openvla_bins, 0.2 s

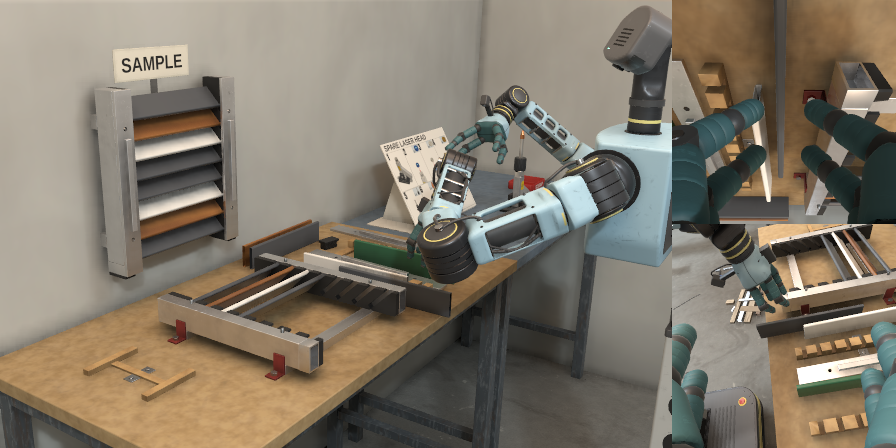R 341 -174 1854, -54 66 -53, -74 -8 66, 112, tips 19 -66 131, 19 66 131, -19 66 131, -19 -66 131. L 194 68 1691, -28 85 45, -56 23 -80, 26, tips 19 21 131, 19 -21 131, -19 -21 131, -19 21 131. Base. Camera 694, 1 -96 -29

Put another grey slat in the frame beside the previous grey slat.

128 128 128 128 128 128 255 128 128 128 128 128 128 128 128 128 128 128 128 128 128 128 128 128 128 59 128 128 128 128 128 128 128 128 128 128 128 128 128 128 128
